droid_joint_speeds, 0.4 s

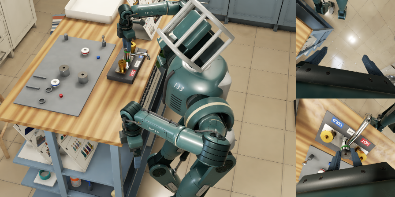R joints 89 122 -85 122 -88 93 166, 203 -522 131, 0 -1 -100, -25 97 0, 31. L joints -26 128 45 123 125 -83 53, 343 237 257, 0 0 -100, 0 100 0, 110. Torso joints 403. Base. Camera 529 1164 1485, -18 -68 -71, -97 25 0

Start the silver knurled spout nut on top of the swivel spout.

[-0.01, 0.00, -0.01, 0.00, 0.01, -0.03, -0.92, 0.60, 0.00, 0.00, 0.00, 0.00, 0.00, 0.00, 0.00, 0.00, 0.001, 0.000, 0.000, 0.000]
